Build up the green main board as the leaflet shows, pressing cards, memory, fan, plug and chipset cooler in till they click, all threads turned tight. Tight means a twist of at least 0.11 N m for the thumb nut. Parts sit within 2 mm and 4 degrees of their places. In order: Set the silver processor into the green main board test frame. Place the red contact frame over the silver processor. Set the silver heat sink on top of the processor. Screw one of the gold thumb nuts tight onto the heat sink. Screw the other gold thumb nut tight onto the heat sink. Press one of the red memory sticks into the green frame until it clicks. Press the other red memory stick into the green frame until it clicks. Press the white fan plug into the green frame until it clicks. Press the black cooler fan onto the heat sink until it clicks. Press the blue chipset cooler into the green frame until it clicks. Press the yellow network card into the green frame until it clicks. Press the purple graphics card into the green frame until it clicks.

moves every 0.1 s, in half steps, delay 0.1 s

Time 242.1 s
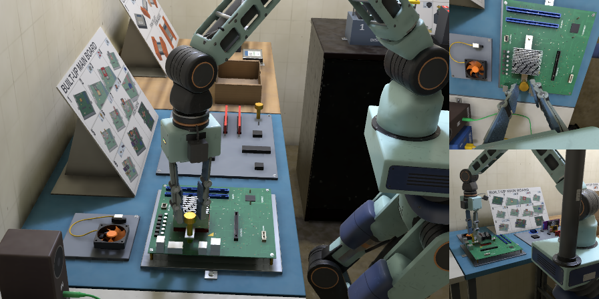C529 R487655476501600500585499553031e546536521

R502500501502394501500
R502500501502394501500
R500500500500394500500
R499500502500394500500
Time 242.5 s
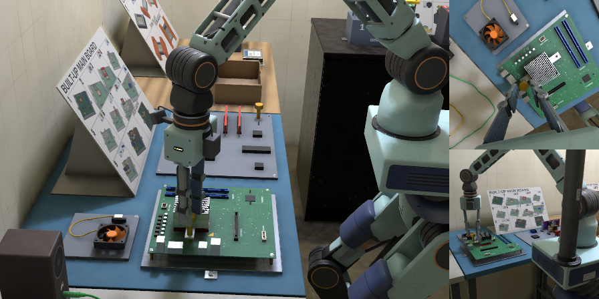C529 R488655476500600501521499598031e542538526

R499500502500396500500
R500500500500410500500
R498500499500430500500
R500500500500460500500
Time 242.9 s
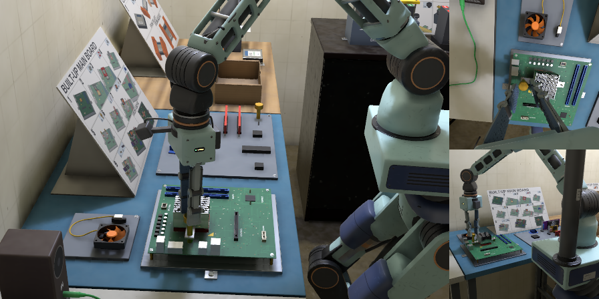C529 R487655476500600500452500588031e539540531

R502500501500486500500
hold
R500500500500500500487
hold
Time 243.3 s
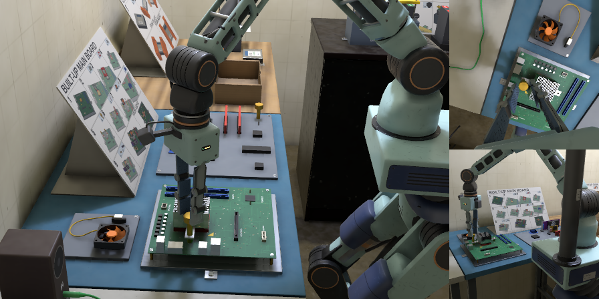C529 R488655476500600500442500581031e539540532

hold
hold
hold
hold
